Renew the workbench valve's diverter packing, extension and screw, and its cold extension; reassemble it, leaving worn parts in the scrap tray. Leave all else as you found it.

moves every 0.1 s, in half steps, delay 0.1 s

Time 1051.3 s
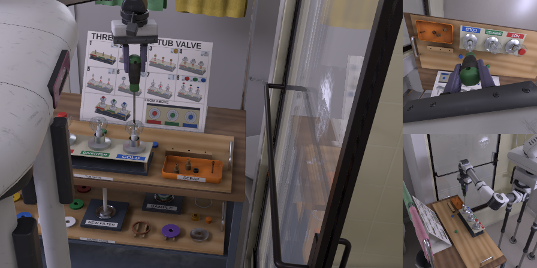C531 R465635553500600500401500484031e379604548

R498508501500616500500e497500499
R498508501500608500500e500502500
R499508503500570500500e501506502
R501508502
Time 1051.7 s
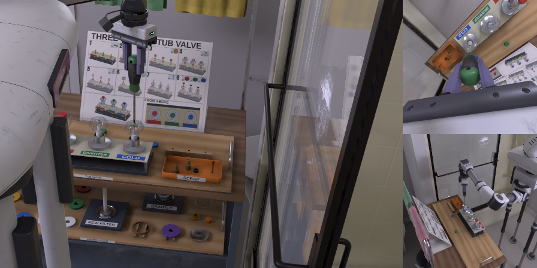C531 R465635553501600500422500562031e378604548

hold
R501508502501502502500
hold
hold
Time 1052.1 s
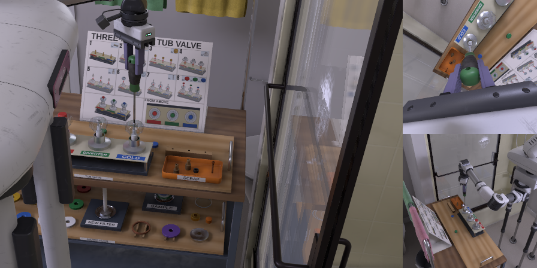C531 R465635553500600500430500571031e378604548

R498496501500496500500
R500486500500484500500
R500486500501446502500
R502492499501408502500
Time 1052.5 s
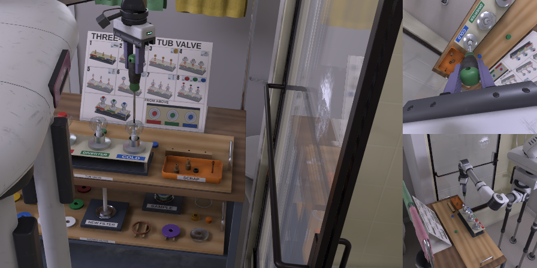C531 R465634553500600500423500564031e378601547

R503498501502388499500
R501500502502384499500
R500502500500382500500e496482491
R502500499500382500500e501502502
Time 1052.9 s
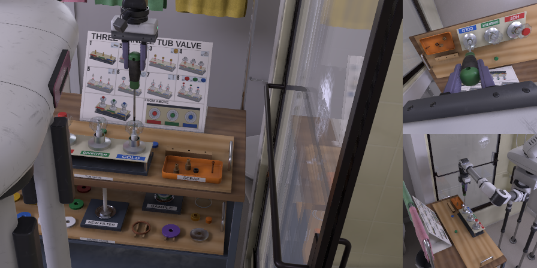C531 R465633553500600501400500497031e377594543

R501502502500384500500e500500500
R499500503500384500500e500502500
R501500502502382499500e499498498
R501500502502382499500e498502501
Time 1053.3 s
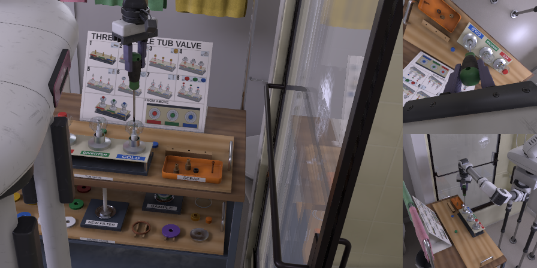C531 R465634553500600500438500422031e377594543

R498500501500384500500e501502502
R498500501500384500500e500500500
R498502501501382502500e502506504
R500502500501382502500e501502502
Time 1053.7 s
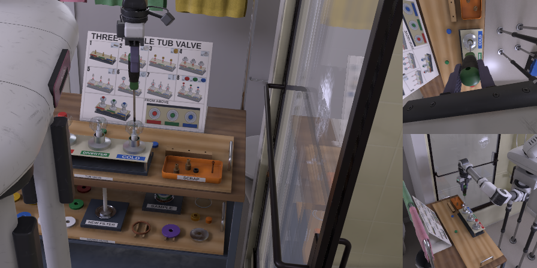C531 R465634554500600500520500402031e377594543

R500500500500384500500e500500500
R498500501502384499500e498502501
R498500501502382499500e496498497
R497500499501382502500e500500500
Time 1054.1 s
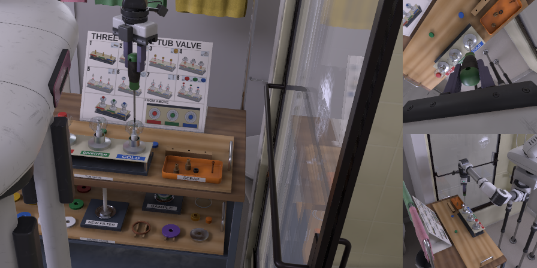C531 R465634554500600500588500452031e377595544

R499500498501384502500e499496498
R499502498500384500500e500500500
R499500498500382500500e497502499
R499500498500390500500e500502500
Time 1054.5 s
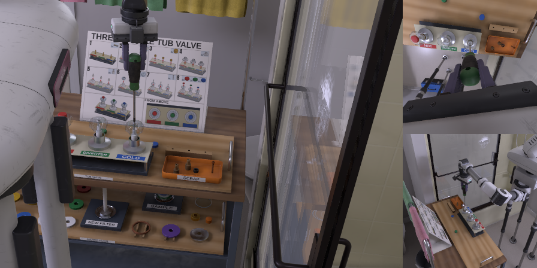C531 R465634553500600500593500536031e377594543

R500500500500432500500
R500502500500476500500
R500506500
R500510500500504500500
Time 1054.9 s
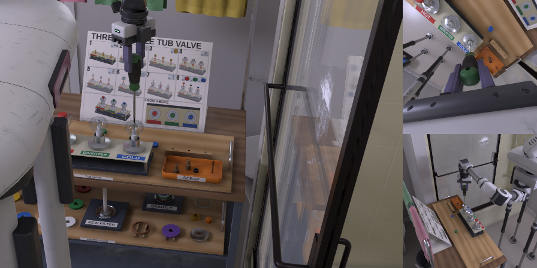C531 R465635553500600500562500578031e376594543

R500508500500516500500
R501510502500534500500
R501508502500566500500
R499508503500598500500
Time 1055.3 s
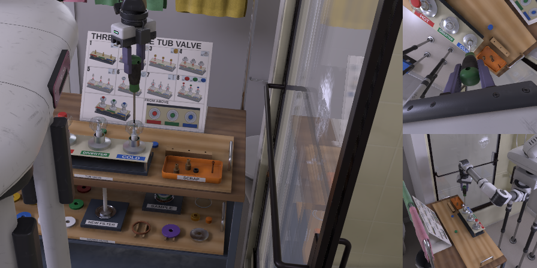C531 R465635553500600500572500570031e376596544

R501508502500614500500
R501508502500616500500
R501508502500616500500e504514507
R502508504500616500500e499506503
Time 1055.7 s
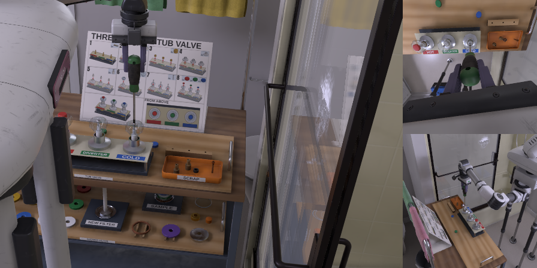C531 R465635553500600500599500490031e378603548

R501508502500616500500e500500500
R501508502500616500500e501506502
R501508502500616500500e497500499
R501508502500616500500e501504502
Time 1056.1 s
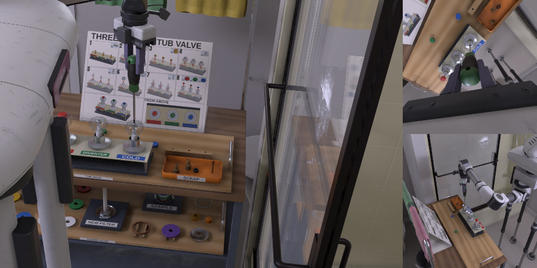C531 R465635553500600500558500418031e378603548

R503508501500616500500e500500500
R503508501500618500500e501504502
R500508500500618500500e500500500
R500508500500616500500e499506503
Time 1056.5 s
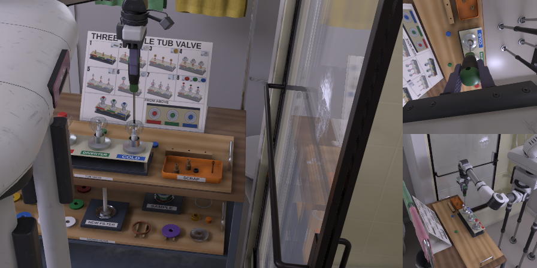C531 R465635553500600500487500401031e379603548

R500508500500616500500e497500499
R500508500498616501500e501506502
R500508500498616501500e497500499
R500508500500616500500e499506503
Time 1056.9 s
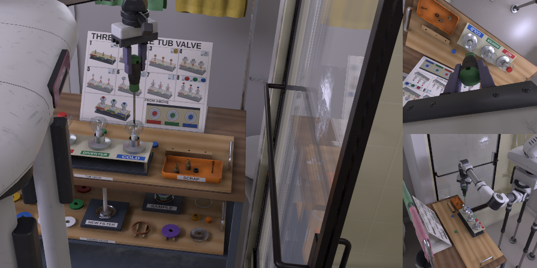C531 R465635553500600500417500445031e379604548

R498508501500616500500e496502500
R498508501500618500500e499508503
R498508501498616501500e497500499
R498508501500608500500e500502500
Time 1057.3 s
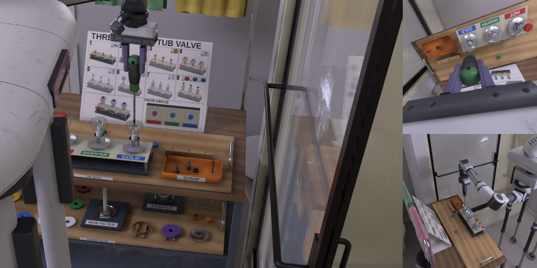C531 R465635553501600500404500527031e378604548

R498508501500570500500e499506503
hold
R501508502
hold
